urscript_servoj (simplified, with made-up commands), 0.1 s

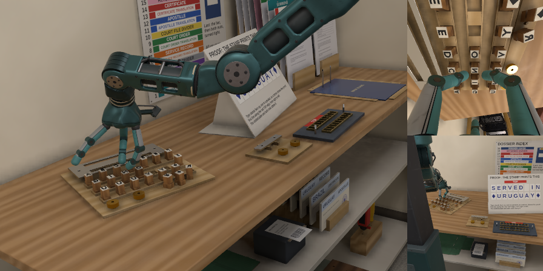R joints -25 44 55 -32 -82 -103, 619 203 71, 6 16 -99, -64 76 8, 90, tips 0 -23 153, 20 12 153, -98 56 135. Torso joints 664. Base. Camera -237 947 519, 59 -74 -34, -80 -60 -8
servoj([-0.4308, 0.7708, 0.9560, -0.5588, -1.4328, -1.7890])
rq_move(100)
set_thumb([0.000, -0.023, 0.153])
set_index([0.020, 0.012, 0.153])
set_middle([-0.098, 0.056, 0.135])
set_torso([0.664])
set_base([0.000, 0.000, 0.0000])

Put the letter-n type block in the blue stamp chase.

servoj([-0.4302, 0.7656, 0.9662, -0.5576, -1.4336, -1.7900])
rq_move(99)
set_thumb([0.000, -0.024, 0.152])
set_index([0.021, 0.012, 0.153])
set_middle([-0.099, 0.057, 0.134])
